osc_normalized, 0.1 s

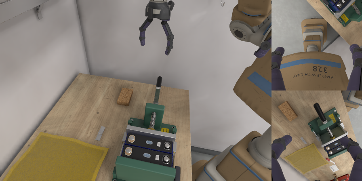R 284 -446 1277, 3 9 -100, -22 97 8, 96, tips 0 -58 146, 0 55 146. L 278 -57 1412, 0 0 -100, 0 -100 0, 126, tips 0 75 146, 0 -74 147. Camera 657 -19 1574, -42 -60 -68, -84 55 3

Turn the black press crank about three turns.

[-0.020, -0.005, -0.082, 0.034, -0.017, 0.102, -0.28, 0.000, 0.014, 0.000, 0.000, -0.024, -0.013, 0.000, 0.000, 0.000, 0.000, 0.000, 0.000, -1.00, 0.000, 0.000, 0.000, 0.000, 0.000, 0.000]
